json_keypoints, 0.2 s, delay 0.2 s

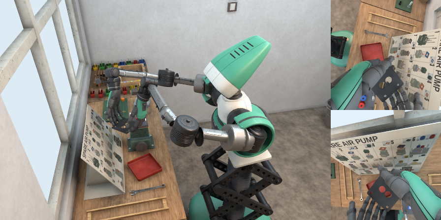R 579 -113 273, -47 70 -53, 59 -20 -78, 11, tips 68 88 86, 29 111 120, 5 118 127, -18 111 121, -41 94 104. L 557 -89 274, 76 -36 -54, 28 -57 77, 11, tips 69 -88 87, 29 -110 119, 6 -117 127, -18 -110 121, -41 -94 104. Base. Camera 510 1028 1057, -11 -82 -56, -99 16 -4
{"right": {"points": [635.4, -197.6, 337.0, 569.4, -110.3, 285.1, 587.9, -116.4, 260.8], "thumb": [68.4, 88.0, 86.3], "index": [29.5, 110.7, 119.8], "middle": [4.9, 117.7, 126.8], "ring": [-18.4, 110.6, 121.0], "little": [-41.4, 94.2, 104.1]}, "left": {"points": [465.9, -45.5, 339.7, 560.9, -97.9, 286.2, 552.4, -80.4, 262.7], "thumb": [68.9, -87.8, 86.9], "index": [29.5, -109.7, 119.3], "middle": [5.8, -117.1, 126.6], "ring": [-18.4, -110.2, 121.2], "little": [-41.5, -94.2, 103.9]}, "base": [0.0, 0.0, 0.000]}

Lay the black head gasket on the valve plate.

{"right": {"points": [634.5, -199.4, 336.4, 566.9, -113.7, 284.7, 582.9, -118.5, 262.9], "thumb": [68.7, 87.9, 86.2], "index": [28.5, 105.8, 120.8], "middle": [6.0, 115.1, 127.5], "ring": [-18.1, 105.8, 122.2], "little": [-41.2, 89.6, 105.5]}, "left": {"points": [467.2, -53.6, 338.8, 564.0, -104.3, 287.4, 556.1, -88.6, 264.9], "thumb": [68.3, -87.2, 86.9], "index": [29.1, -107.2, 120.4], "middle": [5.6, -115.6, 127.5], "ring": [-17.7, -105.8, 122.2], "little": [-40.6, -89.9, 105.3]}, "base": [0.0, -0.2, 0.000]}
